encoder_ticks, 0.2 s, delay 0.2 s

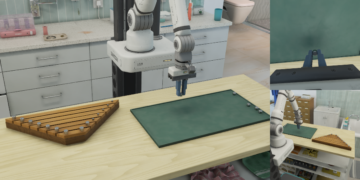R joints -2 32 121 1 27 1, 505 15 93, 0 1 -100, -1 -100 -1, 14. Torso joints 590. Base. Camera 1626 -635 746, -83 32 -45, 36 93 1
2029,2413,3425,2063,2355,2057,14,590,0,0,2048

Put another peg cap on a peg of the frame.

2180,2419,3401,2054,2375,1916,0,590,0,0,2048
